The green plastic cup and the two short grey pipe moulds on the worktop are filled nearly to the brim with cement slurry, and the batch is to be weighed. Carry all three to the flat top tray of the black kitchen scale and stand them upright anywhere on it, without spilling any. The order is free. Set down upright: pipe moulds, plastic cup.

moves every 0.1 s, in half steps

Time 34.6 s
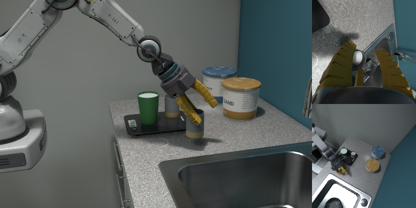C520 R532595482561579499579439500059e441508483

hold
hold
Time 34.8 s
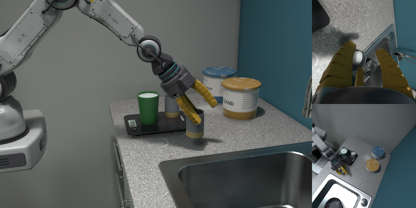C520 R532595482561579499579439500059e441508483

hold
hold
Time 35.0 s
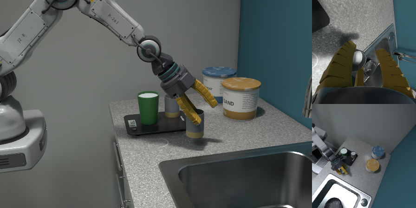C520 R532595482561579499579439500059e441508483

hold
hold
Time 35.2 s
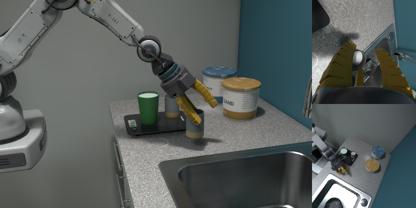C520 R532595482561579499579439500059e441508483

hold
hold
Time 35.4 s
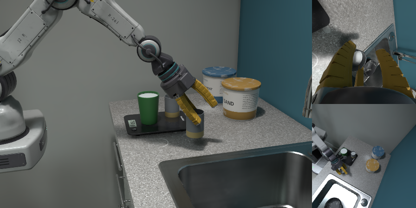C520 R532595482561579499579439500059e441508483

hold
hold
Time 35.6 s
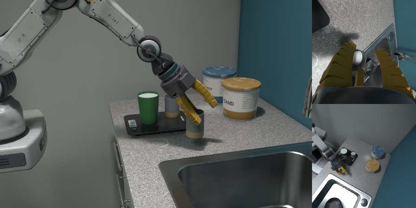C520 R532595482561579499579439500059e441508483

hold
hold
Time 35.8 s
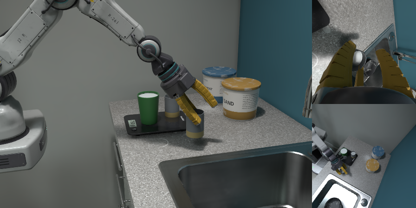C520 R532595482561579499579439500059e441508483

hold
hold
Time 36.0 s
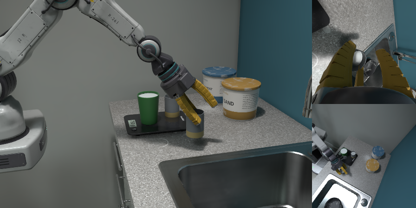C520 R532595482561579499579439500059e441508483

hold
hold
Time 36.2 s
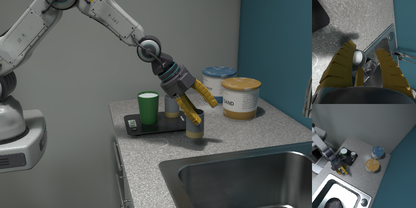C520 R532595482561579499579439500059e441508483

hold
hold
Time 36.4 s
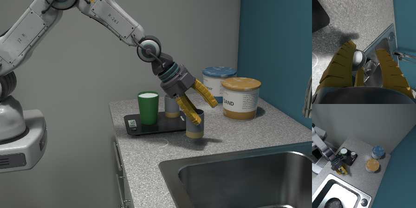C520 R532595482561579499579439500059e441508483

hold
hold
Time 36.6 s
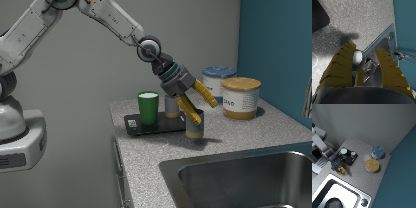C520 R532595482561579499579439500059e441508483

hold
hold
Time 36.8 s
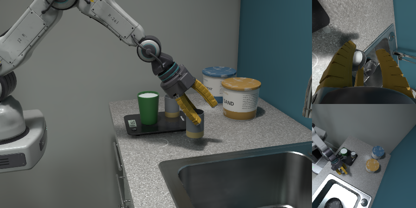C520 R532595482561579499579439500059e441508483

hold
hold
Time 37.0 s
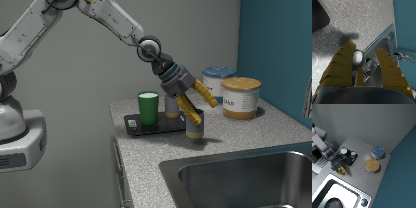C520 R532595482561579499579439500059e441508483

hold
hold
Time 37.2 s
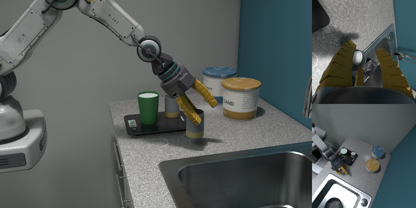C520 R532595482561579499579439500059e441508483

hold
hold
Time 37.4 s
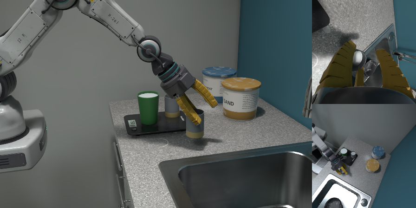C520 R532595482561579499579439500059e441508483

hold
hold
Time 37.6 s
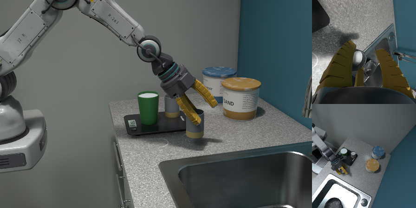C520 R532595482561579499579439500059e441508483

hold
hold
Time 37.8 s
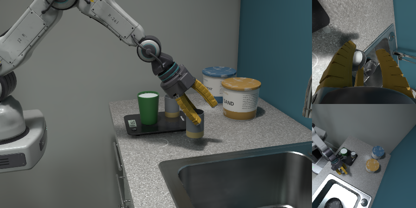C520 R532595482561579499579439500059e441508483

hold
hold
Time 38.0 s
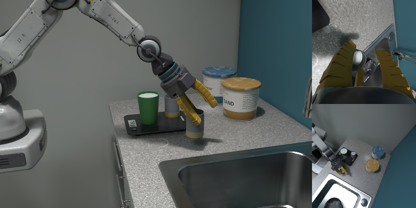C520 R532595482561579499579439500059e441508483

hold
hold
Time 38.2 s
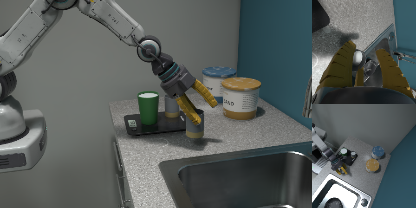C520 R532595482561579499579439500059e441508483

hold
hold
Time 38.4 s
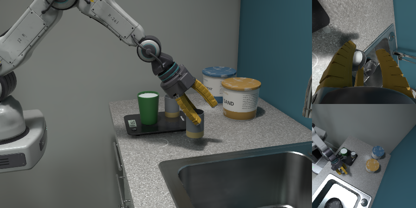C520 R532595482561579499579439500059e441508483

hold
hold
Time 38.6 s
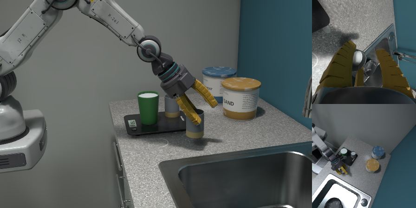C520 R532595482561579499579439500059e441508483

hold
hold
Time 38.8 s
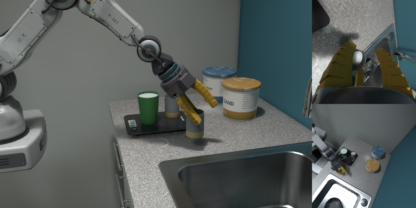C520 R532595482561579499579439500059e441508483

hold
hold
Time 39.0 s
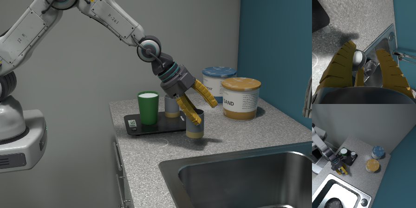C520 R532595482561579499579439500059e441508483

hold
hold
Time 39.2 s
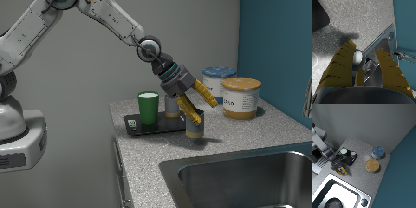C520 R532595482561579499579439500059e441508483

hold
hold
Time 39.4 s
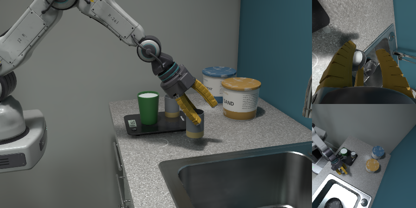C520 R532595482561579499579439500059e441508483

hold
hold
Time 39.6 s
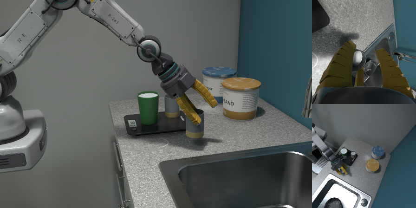C520 R532595482561579499579439500059e441508483

hold
hold
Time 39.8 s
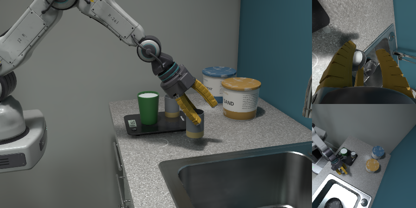C520 R532595482561579499579439500059e441508483

hold
R497498507
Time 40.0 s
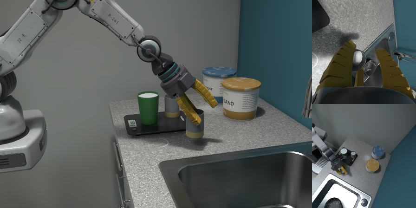C520 R532595482561579499579439500059e441508483

R494498516500498500500
R489498530500494500500
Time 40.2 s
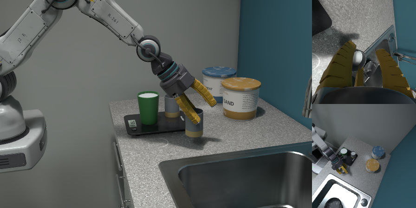C520 R531595485561579500579439500059e441507484

R483498546500490500500
R478496564500488500500
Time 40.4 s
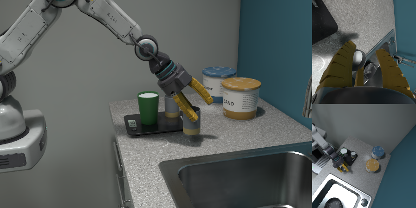C520 R530595490561579503579438504059e440506485

R473496577500484500500
R472498583500484500500
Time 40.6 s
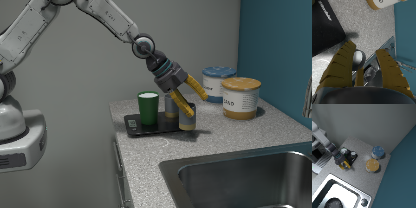C520 R527595499561579506578438509059e438505489

R472498583500484500500
R475500573500484500500
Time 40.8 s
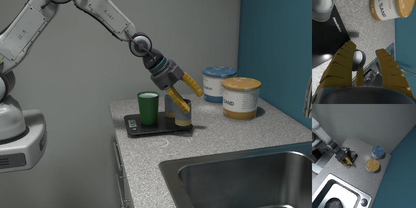C520 R524594507561579510578438513059e437504492

R479506561500488500500
R487518541501492502500
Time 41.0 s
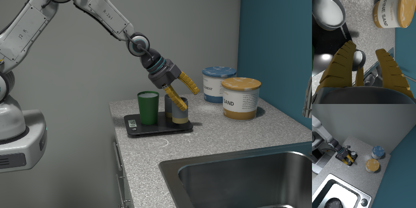C520 R522595513561579512577438516059e436504494

R492526523
R495524511500498500500
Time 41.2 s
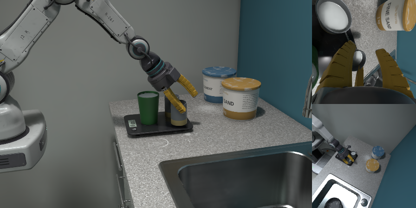C520 R522599515560579513577439517059e437505496

R498514504
R499506498
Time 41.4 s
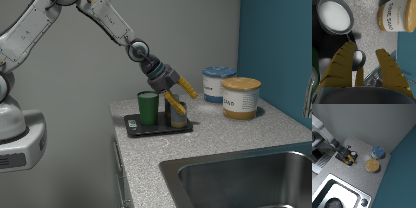C520 R521600515560579513577438517059e438506496

R499502498
hold
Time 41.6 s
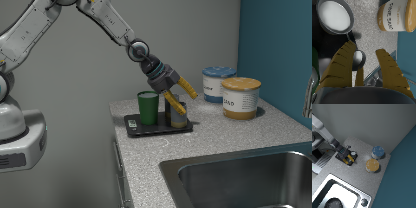C520 R521600515560579513577438517059e438506496

hold
R499502498500500500513
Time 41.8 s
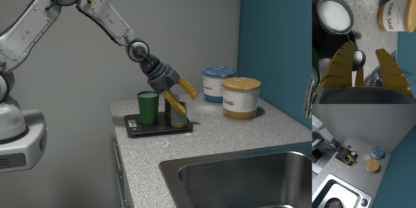C520 R521600515560579513577438517059e438506496

hold
hold
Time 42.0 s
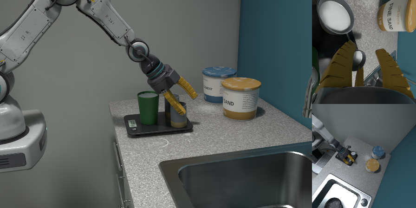C520 R521600515560579513577439517062e438506496

hold
hold
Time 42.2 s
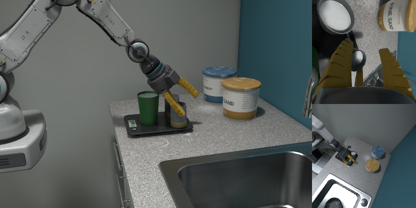C520 R521600515560579513577438517074e438506496

hold
hold
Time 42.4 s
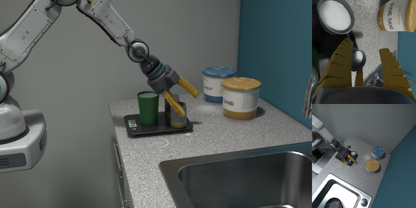C520 R521600515560579513577438517074e438506496

hold
R500496500
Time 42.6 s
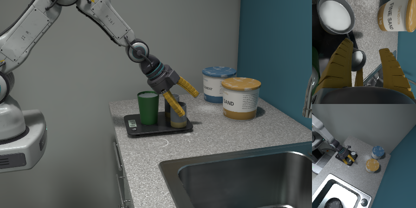C520 R521600515560579513577438517074e438506496

R499484498
R495470496
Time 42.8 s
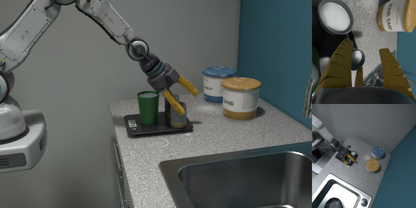C520 R521598515560579513577438517074e437505496

R487444495
R475424493
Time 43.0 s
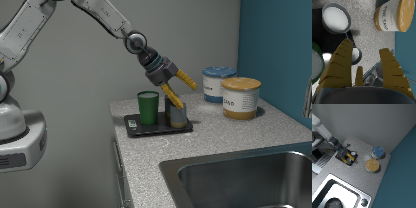C520 R519591514560579513577438517074e434502495

R463418492
R456426489
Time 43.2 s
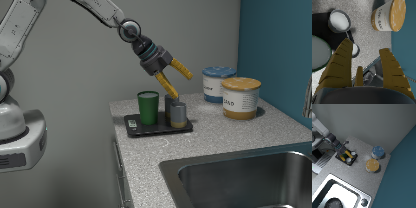C520 R515583513560579513577438517074e427497494

R464444491
R475466493
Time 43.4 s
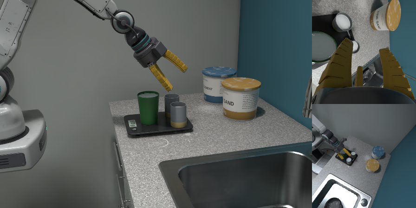C520 R511577513560578513577438517074e421494492

R489486495
hold
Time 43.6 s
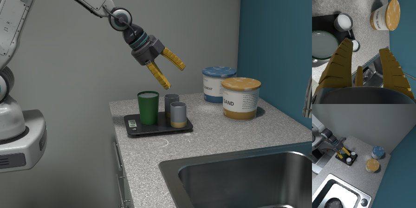C520 R510576512560579513577438517074e419492492

R502500499
hold
